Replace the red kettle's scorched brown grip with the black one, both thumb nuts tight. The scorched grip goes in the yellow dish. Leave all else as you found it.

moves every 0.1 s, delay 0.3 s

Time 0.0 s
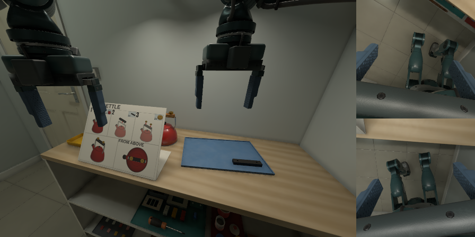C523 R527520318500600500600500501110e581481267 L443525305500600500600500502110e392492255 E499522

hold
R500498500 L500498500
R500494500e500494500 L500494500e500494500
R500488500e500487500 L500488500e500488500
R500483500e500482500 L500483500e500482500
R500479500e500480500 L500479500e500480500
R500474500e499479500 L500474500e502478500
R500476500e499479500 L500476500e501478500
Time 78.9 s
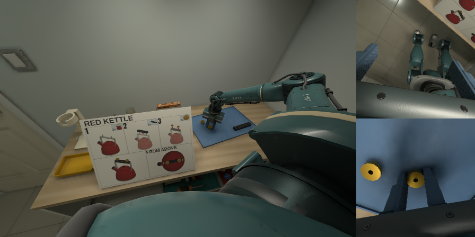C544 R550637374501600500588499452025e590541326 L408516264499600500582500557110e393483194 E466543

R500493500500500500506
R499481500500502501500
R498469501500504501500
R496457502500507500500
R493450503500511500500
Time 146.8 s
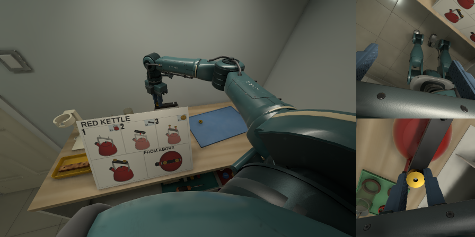C544 R473594378500600500561500421025e539537342 L408517264499600500582500557110e393483194 E466543

R501504499499553500500
R500504499499554500500
R500504499499553500500e500499501
R500504499499552500500e500498500
R500504499499548500500
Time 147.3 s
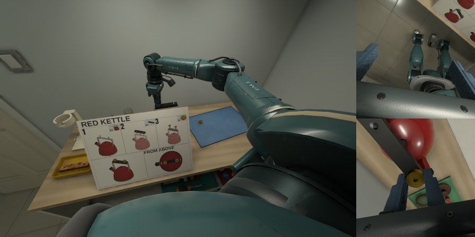C544 R473594379500600500464500407025e539537342 L408517264499600500582500557110e393483194 E466543

R500504499499541500500
R500504499499534500500
R500504499499528500500
R500504499499522500500
R500504499499520500500
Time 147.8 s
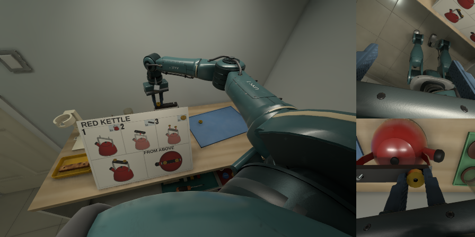C544 R473595379500600501405500470025e539536342 L408517264499600500582500557110e393483194 E466543

R500504499499518501500
R500504499499518501500
R500504499499518500500
R500504499499518500500
R500504499499518500500
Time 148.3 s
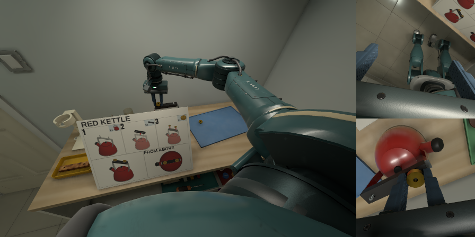C544 R473595379500600501401500510025e539536342 L408517264499600500582500557110e393483194 E466543

R500504499499517500500
R500504499499518500500
R500504499499518500500
R500504499499517500500
R500504499500518500500
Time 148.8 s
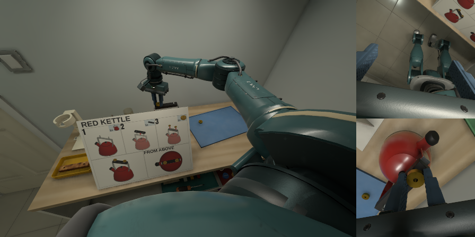C544 R473595379500600500410500544025e539536342 L408517264499600500582500557110e393483194 E466543

R500504499500518500500
R500504499499518500500
R500504499499518500500
R500504499499517500500
R500504499500513500500
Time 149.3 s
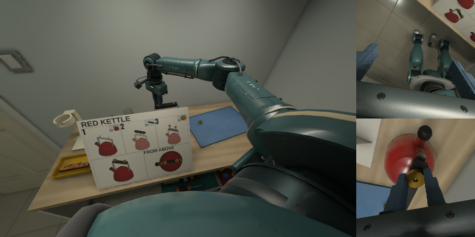C544 R473595379500600501431499572025e539537342 L408517264499600500582500557110e393483194 E466543

R500504499500508500500
R500504500499506500500
R500504500499506500500
R500504500500507500500
R500500500500500500500
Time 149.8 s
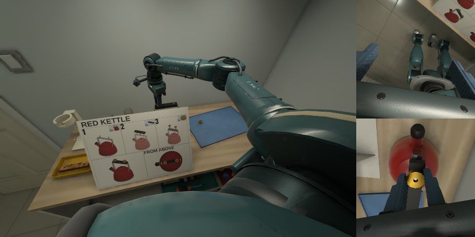C544 R473595378500600501450499587025e539537342 L408517264499600500582500557110e393483194 E466543

hold
hold
hold
hold
R500501500
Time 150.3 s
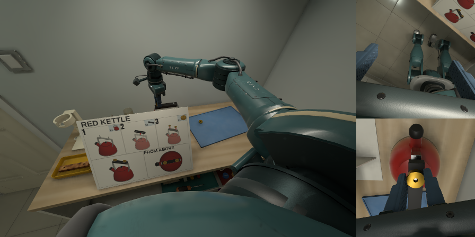C544 R473595378500600500453500589025e539537342 L408517264499600500582500557110e393483194 E466543

R500503500500502500500
R500505500500504500500
R500505501500508500500
R500506501500510500500
hold
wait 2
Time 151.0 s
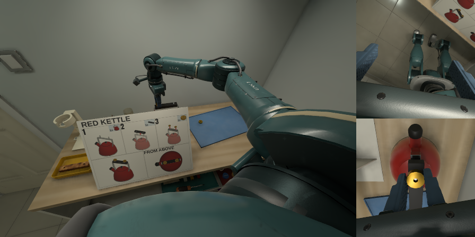C544 R473595379499600501460499592025e539537342 L408517264499600500582500557110e393483194 E466543

R500501501500500500500
hold
hold
hold
R500500500
hold
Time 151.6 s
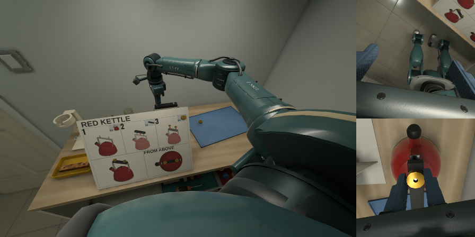C544 R473595379499600501462499593025e539537342 L408517264499600500582500557110e393483194 E466543

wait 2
R500503500500501500500
R501505500499501499512
R501503500
R500496501500501500511
R501483501500500500500
R506476501500496500500
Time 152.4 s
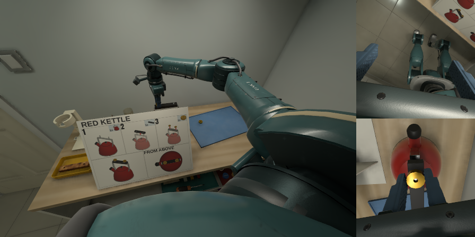C544 R473596378500600500463500593036e539537342 L408517264499600500582500557110e393483194 E466543

R520478504500486500500
R536484508500475500500
R548491512500467500500
R554495513500461500500
R555501512500459500500
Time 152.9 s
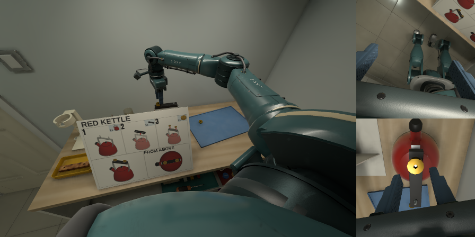C544 R480587380500600500450500586042e547533342 L408517264500600500582500557110e393483194 E466543

R554506511501459500500
R551518508501459499500
R548529505500459499500
R545536503500459500500
R543538502500458500500
